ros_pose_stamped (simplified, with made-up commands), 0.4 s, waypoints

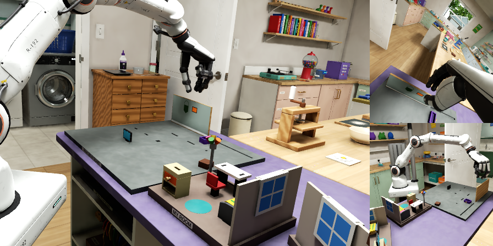R 497 654 193, 5 0 -100, 84 54 4, 21, tips 21 45 177, 33 87 178, 9 88 178, -14 57 94, -31 55 84. Base. Camera 459 -566 378, 1 97 -26, 100 1 10
pose: {position: {x: 0.4974, y: 0.6542, z: 0.1932}, orientation: {x: 0.478, y: 0.878, z: 0.010, w: 0.021}}
gripper: {position: 0.0215}
thumb: {thumb_x: 0.0214, thumb_y: 0.0451, thumb_z: 0.1769}
index: {index_x: 0.0335, index_y: 0.0875, index_z: 0.1778}
middle: {middle_x: 0.0089, middle_y: 0.0882, middle_z: 0.1778}
ring: {ring_x: -0.0141, ring_y: 0.0571, ring_z: 0.0938}
little: {little_x: -0.0306, little_y: 0.0554, little_z: 0.0845}
base: {forward: 0.0000, left: 0.0000, turn_left: 0.000}

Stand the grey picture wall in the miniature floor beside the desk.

pose: {position: {x: 0.4953, y: 0.6853, z: 0.1729}, orientation: {x: 0.434, y: 0.901, z: 0.020, w: 0.009}}
gripper: {position: 0.0219}
thumb: {thumb_x: 0.0215, thumb_y: 0.0444, thumb_z: 0.1761}
index: {index_x: 0.0336, index_y: 0.0877, index_z: 0.1778}
middle: {middle_x: 0.0089, middle_y: 0.0880, middle_z: 0.1774}
ring: {ring_x: -0.0143, ring_y: 0.0569, ring_z: 0.0937}
little: {little_x: -0.0303, little_y: 0.0555, little_z: 0.0845}
base: {forward: 0.0000, left: -0.0001, turn_left: 0.000}
